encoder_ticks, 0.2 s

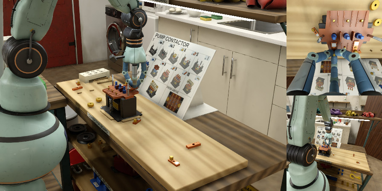R joints 1 11 125 2 36 -63, 368 -5 145, 1 1 -100, 49 87 2, 5, tips 0 -10 146, 9 5 146, -9 5 146. Torso joints 282. Base. Camera -238 -1069 589, 48 79 -37, 86 -52 0
2063,2172,3473,2068,2457,1329,5,0,-10,146,9,5,146,-9,5,146,282,0,0,2048

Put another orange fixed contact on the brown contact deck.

2063,2179,3478,2066,2442,1334,13,0,8,135,-15,-10,127,15,-8,128,283,0,0,2048
